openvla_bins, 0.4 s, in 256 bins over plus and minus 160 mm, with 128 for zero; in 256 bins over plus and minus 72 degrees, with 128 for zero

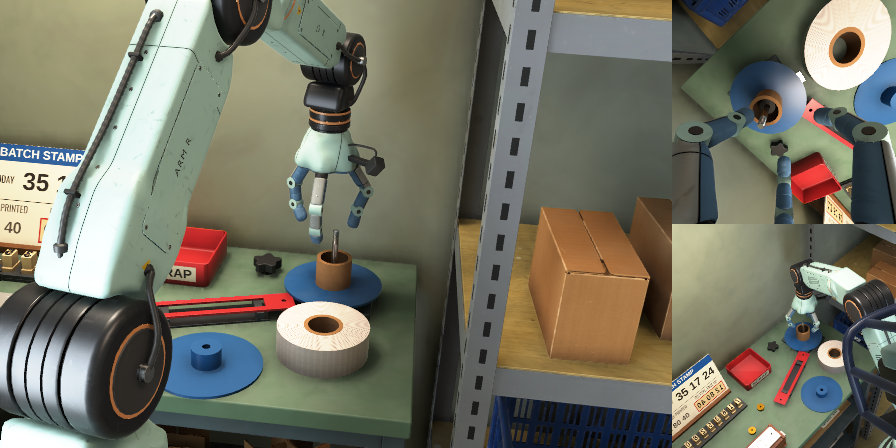R -18 -3 1254, -6 91 41, -95 8 -31, 76, tips 0 -46 147, 40 23 146, -39 23 146. Base. Camera 659, 5 -91 -41

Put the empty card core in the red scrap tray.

139 165 162 128 128 128 136 128 128 128 128 128 128 128 128 128 128 128 128
